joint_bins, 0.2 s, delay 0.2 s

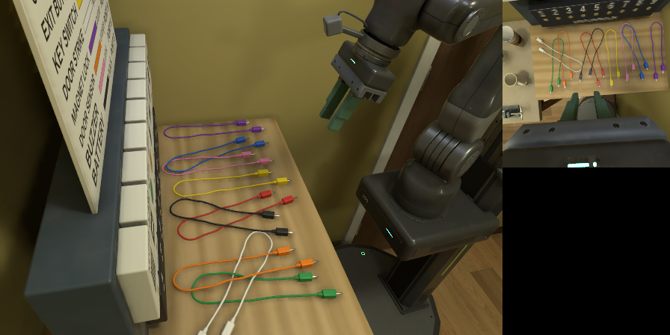R joints -20 -2 92 -8 72 25, 434 34 287, 33 -2 -94, -8 -100 0, 28. Torso joints 475. Camera 746 486 643, -26 -69 -68, -96 29 7

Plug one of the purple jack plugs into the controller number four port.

130 128 133 120 124 151 66 128
